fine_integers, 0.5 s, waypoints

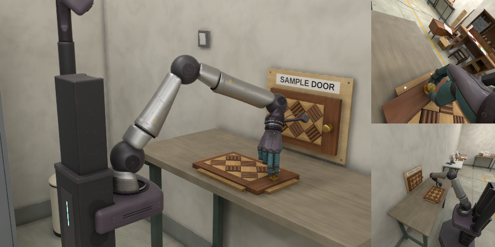R 461 -290 852, 1 0 -100, -84 -54 0, 20, tips 11 29 124, 24 64 125, 6 64 125, -10 43 56, -22 41 51. Base. Camera -620 -1150 1377, 61 75 -26, 78 -63 0
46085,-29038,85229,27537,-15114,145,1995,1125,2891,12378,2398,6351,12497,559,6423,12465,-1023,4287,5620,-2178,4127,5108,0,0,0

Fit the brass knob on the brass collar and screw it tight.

45930,-28969,85186,23503,-20825,-11,462,2279,5643,11368,2182,5172,12086,530,5179,11921,-1073,4349,5562,-2143,4205,5110,58,-11,-8
